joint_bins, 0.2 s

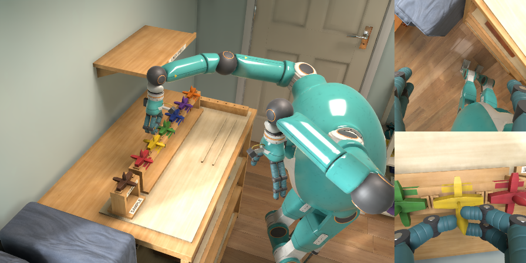R joints 116 30 -90 40 -71 86 147, 653 -79 187, 6 6 -100, 40 92 8, 3, tips 0 -12 129, 12 8 130, -12 9 130. L joints 116 104 -66 131 -56 101 -13, 301 300 292, 0 0 -100, 34 -94 0, 126, tips 0 75 145, 12 -74 147, -12 -74 147. Torso joints 449. Base. Camera 588 1131 1063, -7 -81 -59, -100 5 4

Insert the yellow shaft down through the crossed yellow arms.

120 128 126 135 125 118 132 0 128 128 128 128 128 128 128 128 128 128 128 128 128 128 128 128 255 128 128 128 128 128 128 128 128 128 128 128 128 128
